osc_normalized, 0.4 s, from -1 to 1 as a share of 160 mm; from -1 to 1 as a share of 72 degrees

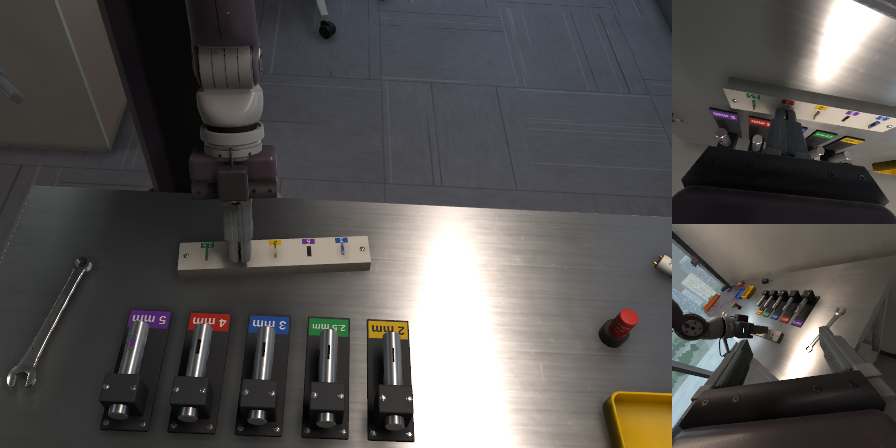R 358 -84 985, 53 76 -39, 65 -65 -38, 94. L 397 188 838, 50 5 -87, -10 100 0, 3. Camera 803 285 1443, -60 3 -80, -2 100 5

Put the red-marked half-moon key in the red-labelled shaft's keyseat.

[0.000, 0.000, 0.000, 0.000, 0.000, 0.000, -1.00, 0.051, -0.009, 0.126, 0.000, 0.001, -0.004, 1.00]
